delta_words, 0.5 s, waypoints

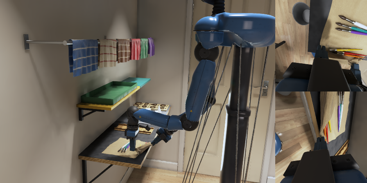R 116 680 1496, -67 72 19, -70 -69 19, 2. L -18 644 1334, 0 100 0, 27 0 96, 2. Base. Camera 1468, 0 22 98, 100 -2 0

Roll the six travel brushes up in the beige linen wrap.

R right 12 up 5 away 7 tipnear 1 tipright 3 open 2 L right 25 up 8 near 16 tipaway 0 close 2 B500500500
